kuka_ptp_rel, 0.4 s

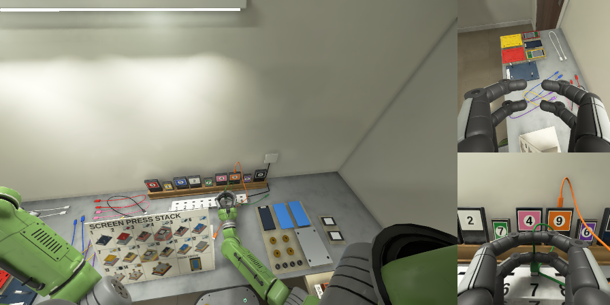R joints -33 -12 8 75 44 49 23, 548 -59 88, 100 -2 9, -3 -100 3, 0, tips 19 -5 131, 18 5 132, -18 8 132, -18 -7 132. L joints 45 -17 71 85 114 129 -117, 357 592 328, 16 62 -77, 97 -26 0, 20, tips 18 18 131, 18 -18 130, -18 -18 130, -18 18 130. Torso joints 804. Base. Camera 112 -11 805, 71 -11 -69, -15 -99 0

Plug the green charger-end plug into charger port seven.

R: PTP_REL {A1 0.04, A2 0.28, A3 -0.38, A4 -0.63, A5 -0.61, A6 0.33, A7 0.77}
R: GRIP(0.2)
L: GRIP(19.7)
